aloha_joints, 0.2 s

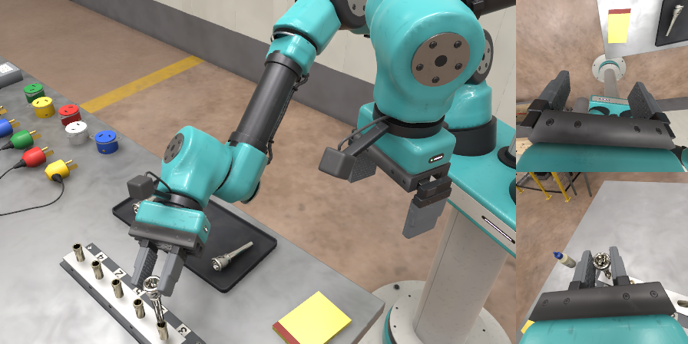R joints -16 61 74 -77 -17 45, 876 103 155, 61 66 -43, 73 -68 0, 26. L joints -16 24 89 -20 73 23, 612 230 305, 0 0 -100, 0 -100 0, 94. Camera 940 533 681, -36 -69 -63, -89 46 0
[-0.271, 0.426, 1.555, -0.352, 1.276, 0.393, 1.00, -0.288, 1.062, 1.295, -1.347, -0.295, 0.791, 0.27]

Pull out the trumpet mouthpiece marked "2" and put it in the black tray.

[-0.271, 0.426, 1.555, -0.352, 1.276, 0.393, 1.00, -0.287, 1.062, 1.294, -1.350, -0.295, 0.794, 0.16]
